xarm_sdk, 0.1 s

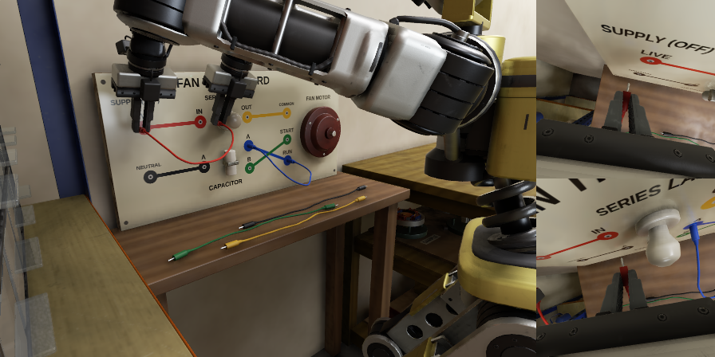R 536 33 245, 45 0 -89, -35 -92 -18, 10. L 602 202 249, 42 -8 -90, -35 -93 -8, 11. Base. Camera -12 644 329, 54 -80 -28, -83 -55 -3
right.set_servo_cartesian([536.3, 32.9, 245.4, -168.8, -24.4, -25.4])
right.set_gripper_position(79)
left.set_servo_cartesian([602.1, 202.1, 249.2, -174.7, -24.9, -22.6])
left.set_gripper_position(83)
base.move(0.0, 0.0, 0.0)

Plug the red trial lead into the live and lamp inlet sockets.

right.set_servo_cartesian([540.2, 35.1, 244.4, -168.9, -24.4, -25.6])
right.set_gripper_position(0)
left.set_servo_cartesian([603.1, 196.6, 247.2, -174.6, -24.9, -22.5])
left.set_gripper_position(0)
